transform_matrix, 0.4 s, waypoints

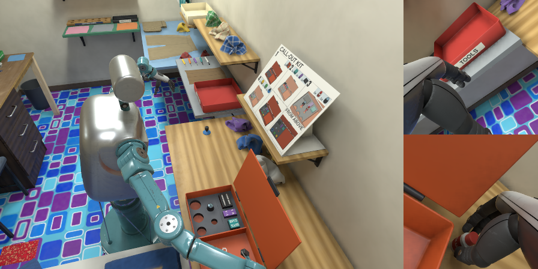R 460 -758 37, 0 0 -100, 96 -30 0, 25, tips 15 26 124, 22 65 125, 4 66 125. L 371 429 151, 0 0 -100, -100 0 0, 96, tips 15 12 123, 21 -106 124, 4 -106 125. Base. Camera 129 -948 1012, 25 70 -66, 94 -34 0
right matrix: 0.296 0.955 -0.001 0.460 0.955 -0.296 0.003 -0.758 0.002 -0.002 -1.000 0.037; gripper: 0.025; thumb: 0.015 0.026 0.124; index: 0.022 0.065 0.125; middle: 0.004 0.066 0.125
left matrix: -0.001 -1.000 -0.004 0.371 -1.000 0.001 0.002 0.429 -0.002 0.004 -1.000 0.151; gripper: 0.096; thumb: 0.015 0.012 0.123; index: 0.021 -0.106 0.124; middle: 0.004 -0.106 0.125
base: 0.000 0.000 0.000

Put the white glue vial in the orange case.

right matrix: 0.296 0.955 -0.002 0.460 0.955 -0.296 0.003 -0.758 0.002 -0.002 -1.000 0.037; gripper: 0.003; thumb: 0.015 0.031 0.125; index: 0.022 0.059 0.125; middle: 0.004 0.060 0.125
left matrix: -0.001 -1.000 -0.007 0.372 -1.000 0.001 0.002 0.429 -0.002 0.007 -1.000 0.151
